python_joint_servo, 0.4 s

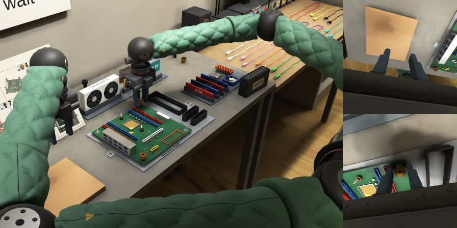R joints 90 32 -94 93 -91 86 64, 839 -85 38, 0 0 -100, -7 -100 0, 31. L joints 106 57 -100 106 -81 91 -136, 758 337 174, 0 0 -100, -6 -100 1, 42. Torso joints 621. Camera 50 830 823, 48 -67 -57, -80 -60 3
right.servo_j([1.570, 0.566, -1.637, 1.616, -1.582, 1.493, 1.120])
right.gripper.move(0.031)
left.servo_j([1.850, 1.002, -1.742, 1.842, -1.413, 1.587, -2.375])
left.gripper.move(0.042)
torso.move(0.621)

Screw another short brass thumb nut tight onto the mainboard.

right.servo_j([1.577, 0.563, -1.647, 1.616, -1.581, 1.494, 0.248])
